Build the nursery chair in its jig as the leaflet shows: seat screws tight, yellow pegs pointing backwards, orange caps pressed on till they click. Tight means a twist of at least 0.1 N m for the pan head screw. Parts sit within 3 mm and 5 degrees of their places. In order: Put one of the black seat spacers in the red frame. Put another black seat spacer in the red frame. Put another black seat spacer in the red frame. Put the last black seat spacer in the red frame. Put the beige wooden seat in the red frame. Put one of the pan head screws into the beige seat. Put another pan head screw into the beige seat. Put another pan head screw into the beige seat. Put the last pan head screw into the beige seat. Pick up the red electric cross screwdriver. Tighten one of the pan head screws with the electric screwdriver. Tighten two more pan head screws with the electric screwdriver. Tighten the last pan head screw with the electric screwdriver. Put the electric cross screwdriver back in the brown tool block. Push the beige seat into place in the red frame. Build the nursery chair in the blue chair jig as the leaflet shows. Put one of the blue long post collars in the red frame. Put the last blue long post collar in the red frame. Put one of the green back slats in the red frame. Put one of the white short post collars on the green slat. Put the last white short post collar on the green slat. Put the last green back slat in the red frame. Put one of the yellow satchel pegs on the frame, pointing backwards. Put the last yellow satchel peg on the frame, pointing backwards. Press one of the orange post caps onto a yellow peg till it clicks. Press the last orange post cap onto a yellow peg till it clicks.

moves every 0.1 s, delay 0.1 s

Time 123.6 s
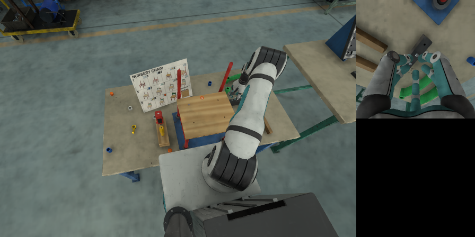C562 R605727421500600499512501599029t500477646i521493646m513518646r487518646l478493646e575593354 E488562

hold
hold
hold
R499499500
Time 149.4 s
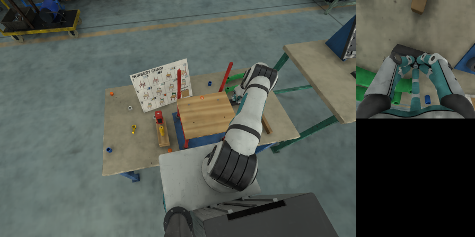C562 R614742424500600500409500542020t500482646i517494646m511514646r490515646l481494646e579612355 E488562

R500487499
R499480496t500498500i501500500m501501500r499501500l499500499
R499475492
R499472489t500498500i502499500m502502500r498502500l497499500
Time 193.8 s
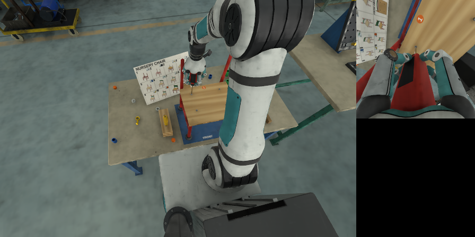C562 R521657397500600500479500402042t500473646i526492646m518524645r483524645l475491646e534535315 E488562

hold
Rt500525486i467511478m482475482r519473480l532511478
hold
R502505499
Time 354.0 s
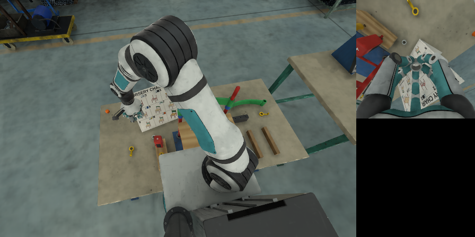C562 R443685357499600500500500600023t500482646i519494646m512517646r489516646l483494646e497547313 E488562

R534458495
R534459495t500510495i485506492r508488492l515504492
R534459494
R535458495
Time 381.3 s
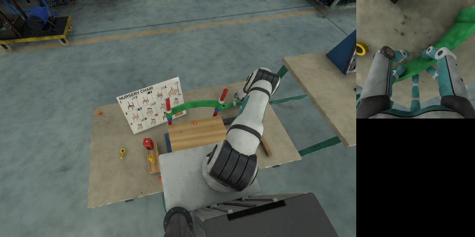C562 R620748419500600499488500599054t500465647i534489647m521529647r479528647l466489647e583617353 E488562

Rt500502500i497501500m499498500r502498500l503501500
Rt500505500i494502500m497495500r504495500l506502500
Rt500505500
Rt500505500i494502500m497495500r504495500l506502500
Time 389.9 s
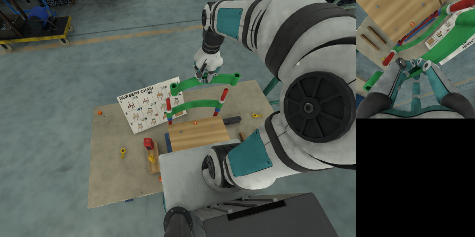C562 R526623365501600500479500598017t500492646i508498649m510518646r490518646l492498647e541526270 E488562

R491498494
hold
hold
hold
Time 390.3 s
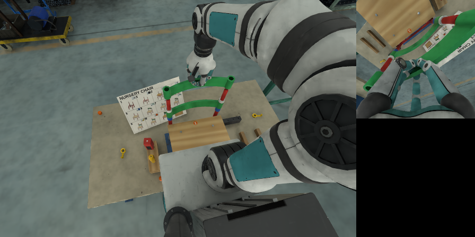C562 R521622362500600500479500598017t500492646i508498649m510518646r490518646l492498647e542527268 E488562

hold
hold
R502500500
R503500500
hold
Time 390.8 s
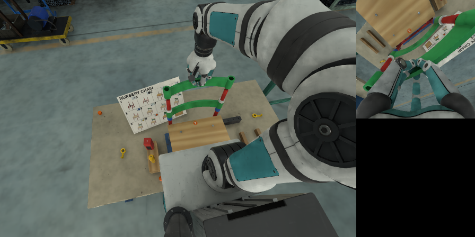C562 R521623362500600500479500598017t500492646i508498649m510518646r490518646l492498647e542527268 E488562

hold
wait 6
R501503499499499500500
R500507499498499501500
R500508499
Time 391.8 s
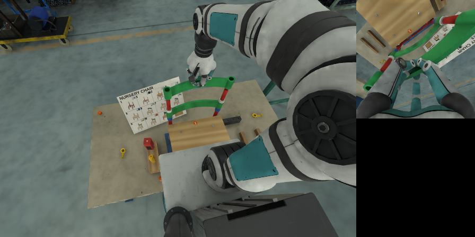C562 R521624362500600499478501598017t500492646i508498649m510518646r490518646l492498647e542527268 E488562

R501506499
R501505499
R501506500
R501507500
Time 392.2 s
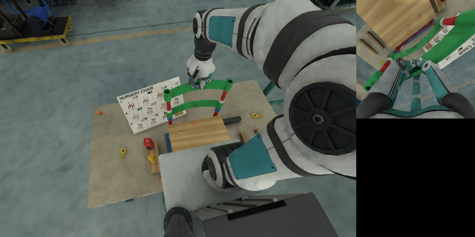C562 R521627361499600498478502598017t500492646i508498649m510518646r490518646l492498647e541526270 E488562

R502507500
R502507500
R501506500
R501503500500500500500
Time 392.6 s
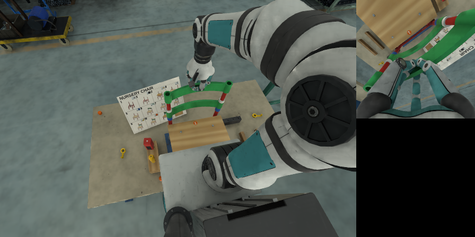C562 R521630361499600498478502597017t500492646i508498649m510518646r490518646l492498647e541526272 E488562

hold
R501499500
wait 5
R501506500
R501515500
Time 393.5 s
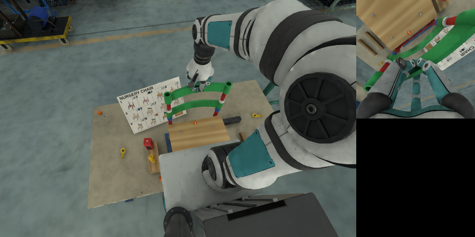C562 R521631361499600498478502597017t500492646i508498649m510518646r490518646l492498647e541526272 E488562

R501523500
R501527500
R501523500
R501517499
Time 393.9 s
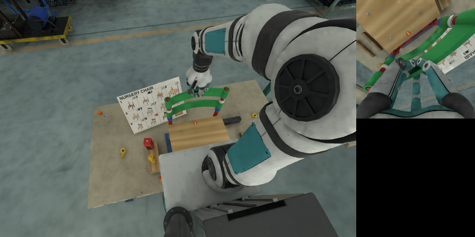C562 R521642361499600497478502597017t500492646i508498649m509518646r490518646l492498647e540526277 E488562

R501511499
R501507500
R501503500
hold
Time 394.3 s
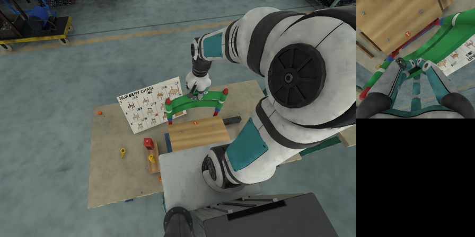C562 R521647361499600498478502597017t500492646i508498649m509518645r490518646l492498647e539526281 E488562

hold
Rt500514491i476508482l521507484
Rt500504495i488504489m495488493r505488492l510503490
Rt500488500i510496497m504501499r496501499l490496498
Rt500477501i523492498m510509501r490509500l477493500
Rt500481501m511511501r489511501l477494501
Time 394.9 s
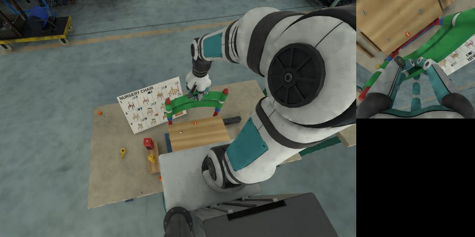C562 R521647361499600498478502597019t500489645i509496647m510518645r490518645l490496645e539526281 E488562

Rt500484502i521495501m510510502r491510502l480495502
Rt500493501i510498501m504504501r496504501l491497501
Rt500496500i504499500r499501500l498499500
R501498499m499499500r501499500
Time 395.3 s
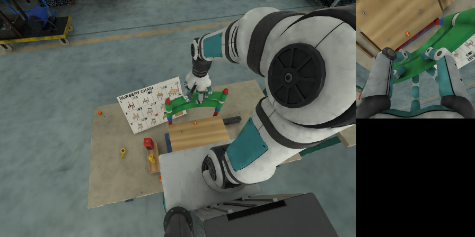C562 R521647361499600498478502598053t500467647i532490646m521528647r479528647l467489647e539526281 E488562

R501490499
R502483499
R502479500
R503480502
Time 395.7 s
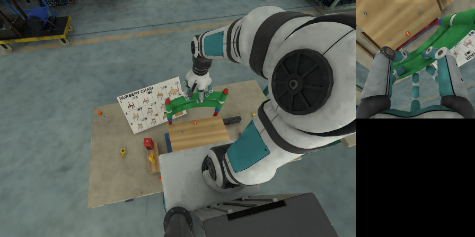C562 R521643361499600498478502597052t500466646i533489646m520528647r480527647l467489646e540526278 E488562

R510484507
R520489513
R531490522
R538490528
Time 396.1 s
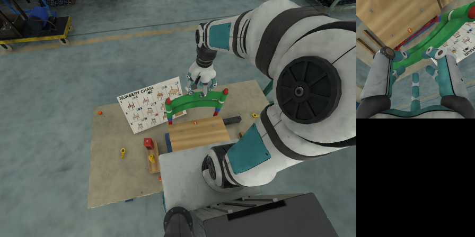C562 R525636364499600498478502597052t500466646i533489646m520528647r480527647l468489646e540526277 E488562

R543492530
R545496529500502499500
R545504526500504499500
R545514521501504499500
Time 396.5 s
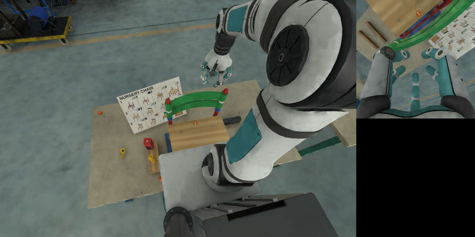C562 R543633377499600497479502598052t500466646i533489646m520528647r480527647l468489646e540527286 E488562

R543524515501504499500
R541532510501505499500t500499500m500501500r499501500l499500500
R539536507501506500500
R538537505501507500500
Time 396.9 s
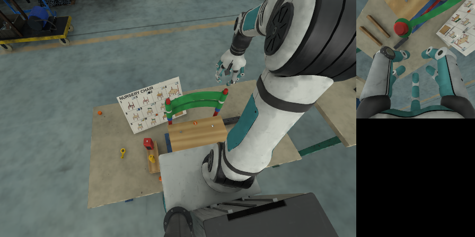C562 R561642384499600498485502599052t500466646i533489646m520528647r480527647l467489646e544529299 E488562

R537538504501507499500
R536539504501506499500
R536540504501506499500
R536540503501507499500i501500500m501500500
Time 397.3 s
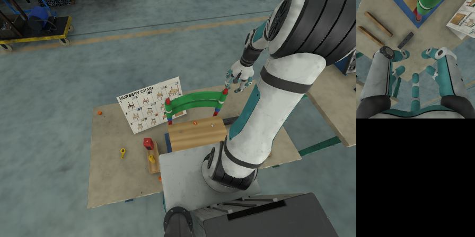C562 R577659387498600498495502600054t500465646i533489646m520528647r479528647l467489646e552534311 E488562

R535540503501507499500
R534540504501507499500
R534541503500507499500
R534540503500507499500
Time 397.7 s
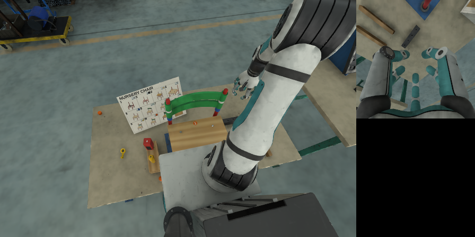C562 R593677389499600499505501600054t500465646i533489646m521528647r479528647l467489646e562543323 E488562

R534540504501507499500
R534540503501507499500t500499500r500501500
R534540503501507499500
R534540504501507499500
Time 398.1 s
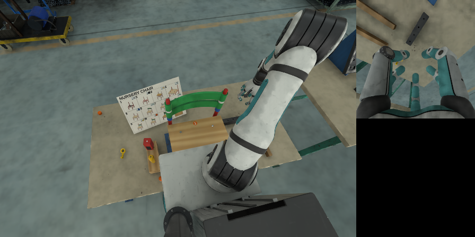C562 R608695391499600499516501599054t500465646i534489646m521528647r479528647l467489646e573556333 E488562

R534540504501507499500
R533540504501506499500
R533540504501506499500
R533540504501505499500
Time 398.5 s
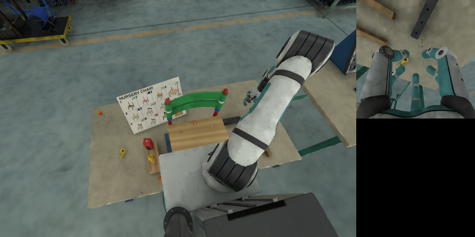C562 R623713393499600499526501597055t500464646i534489646m521528647r479529647l467489646e585572339 E488562

R534539503501505499500
R533539503501504499500
R531538504501503499500
R528534504
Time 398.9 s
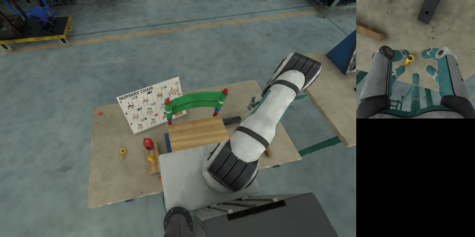C562 R637731395500600500533500595055t500464646i534489646m521528647r479529647l467489646e594592342 E488562

R520525503500501500500
R513516501
R506507500
R501501500501500499500
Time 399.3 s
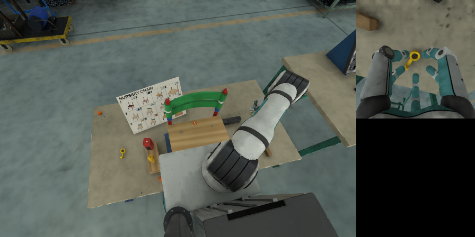C562 R647743396499600500534501594055t500464646i534489646m521528647r479529647l467489646e598609341 E488562

hold
R499499499
hold
R499499499
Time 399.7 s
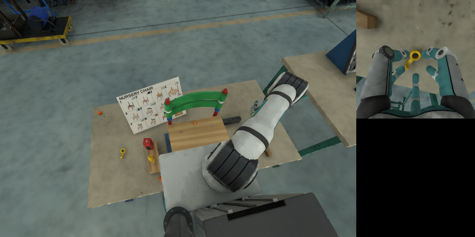C562 R647743396500600500534500594055t500464646i534489646m521528647r479529647l467489646e598610341 E488562

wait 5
R498498499
hold
hold
R499500498r500499500
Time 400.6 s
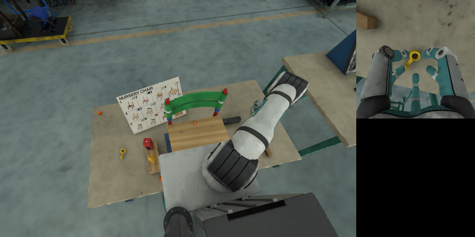C562 R647743396500600500534500594055t500464646i534489646m521528647r479529647l467489646e598609342 E488562

R499506497500498500500i499500500m499499500r501498500l501500500
R498513497500497500500t500504499i495502498m496495498r504494498l506502498
R498517498t500501500i499500500m499499500r501499500l501500500
R499517499m499499500r500499500
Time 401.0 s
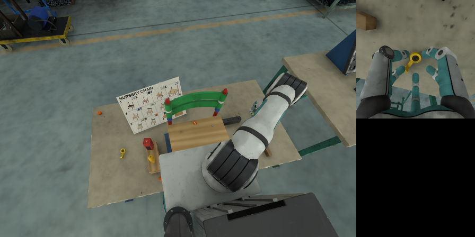C562 R647746395500600500532500595052t500465646i532490646m520527646r480527646l468490646e598612342 E488562

R499515499t500502499i496501499m497496499r502496499l504501499
R500511499t500500501i501500501m500500501r499501501l500500501
R500507499t500501500i499500500m499499500r501499500l501501500
R499505499t500504499i495501498m497496498r503496498l505502498
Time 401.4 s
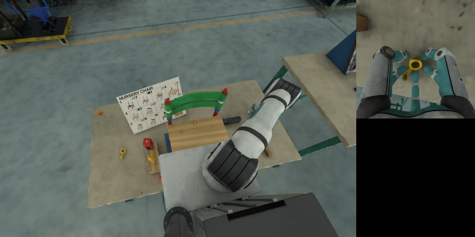C562 R647753395500600500532500595046t500467646i530490645m518524646r482524646l471490646e598618342 E488562

Rt500501500i501500500m501502500r499501500l499500500
Ri502500501
Ri502500502m501501502r499501502l498499502
Rt500503501i498501501m498497501r502498501l503501501
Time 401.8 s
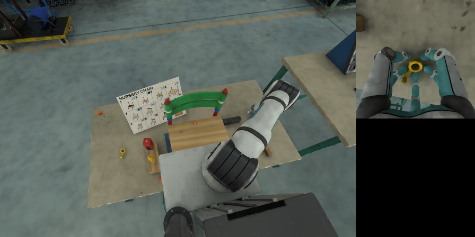C562 R647755396500600500532500595046t500469646i530490646m518525646r482524646l471491646e598620342 E488562

Ri496501501
Rt500504500i495501500m497496500r503496500l505502500
R499499499t500505500i495501500m497496500r503496500l505502500
Rt500505500i495502500m497496500r503496500l505501500
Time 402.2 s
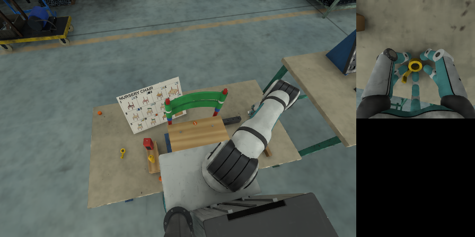C562 R647755396500600500532500595040t500471647i528491647m516522647r483523647l473491647e598620342 E488562

R499498499t500505500i495502500m497496500r503496500l505501500
Rt500505500i495502500m497496500r503496500l505501500
R500498499t500505500i495502500m497496500r503496500l505502500
Rt500503500i495502500m499499500r501499500l501501500
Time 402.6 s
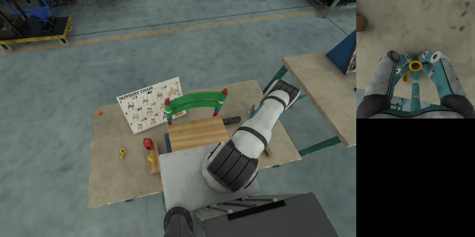C562 R646754396500600500532500595029t500477647i522493647m513518647r487518647l479493647e598619342 E488562

Rt500502499i496501498m497496498r502497498l504502498
R499498499t500505497i492502495m494492495r505492495l508503495
R498492499500499500500t500508495i489503493m492489493r508489493l512504493
R496484498500498500500t500507496i490503495m493490494r507490494l511504494
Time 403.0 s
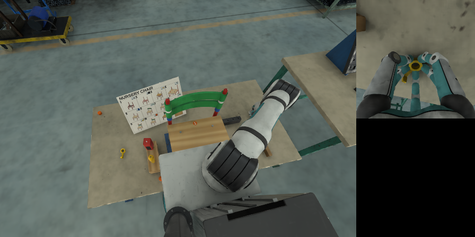C562 R646754395500600500532500595027t500479647i520494647m512517647r487517647l480493647e598619342 E488562

R490474495500496500500i490503495
R482465492500492500500t500507497l511504495
R476457491500489500500m493490494
R473454489500487500500t500508496i489504494m492490493r507490494l512504494
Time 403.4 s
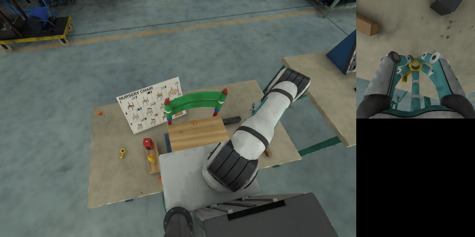C562 R641742393500600500523500597026t500479646i520494646m512517647r488517646l480493646e597606342 E488562

R472452489499485500500m492489493
R471452488499484500500
R471452488500483500500
R471452488500482501500
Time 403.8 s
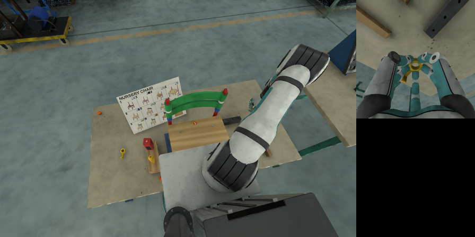C562 R629722389501600500501500600026t500479646i520494646m512517646r488517646l480493647e591581340 E488562

R471452489499481501500
R472453489499481501500
R472454489499480500500
R472455489499480500500
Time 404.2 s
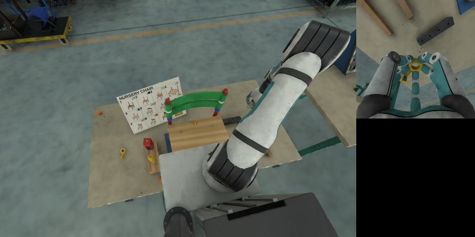C562 R617701384500600500473500596026t500479646i520494646m512517646r488517646l480493647e581561333 E488562

R473455489499481501500
R474455489500481501500
R473456489500481501500
R472456489499481500500
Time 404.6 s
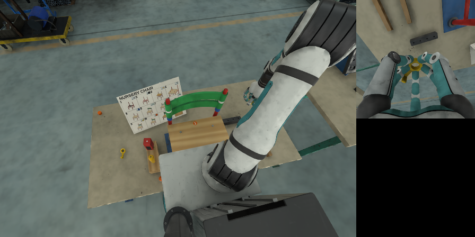C562 R605682380501600501446500584026t500479646i520494646m512517646r487517646l480493647e570546323 E488562

R473456490499481500500
R473456490500481501500
R472455489500480501500
R471455489499480500500
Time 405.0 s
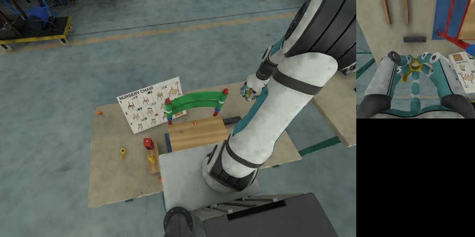C562 R593663376500600501424500565026t500479646i519494646m512517646r487517646l480493647e558535309 E488562

R470454489499481500500
R470454489499482501500
R469455489500483501500
R468456489500483501500
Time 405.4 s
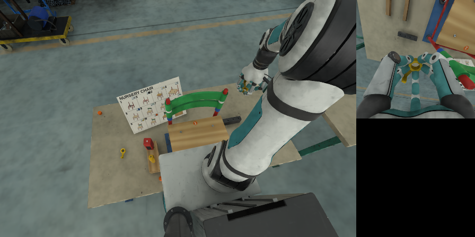C562 R580644371501600500409501541026t500479646i519494646m512517646r487517646l480493647e547528293 E488562

R465458488499484501500
R463464489499486501500
R464477490499489500500
R466491490499491500500
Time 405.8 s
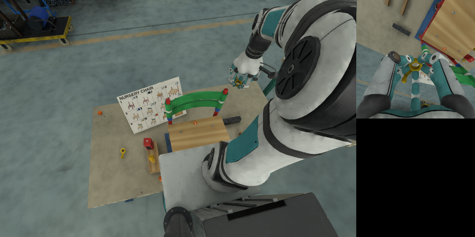C562 R565627366501600500402501520026t500479646i519494646m512516646r487517646l480493647e540526277 E488562

R474504493500493501500i490503495m492490494r508490494l513505493
R484510496500495501500
R494508499
R499502500
